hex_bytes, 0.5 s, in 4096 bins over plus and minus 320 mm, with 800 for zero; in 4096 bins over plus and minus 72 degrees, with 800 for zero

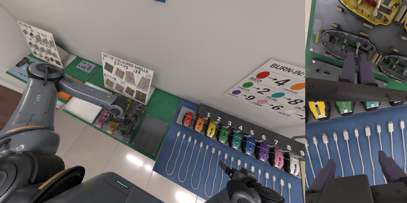R 423 647 -107, 14 94 31, 91 0 -42, 94. L -167 733 143, 0 100 0, 24 1 97, 12. Base. Head 25 66. Camera 794, 0 91 41, 100 0 0

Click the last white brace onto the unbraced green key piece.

8008008008008008000009238586557FD7FF88671E800800800800800
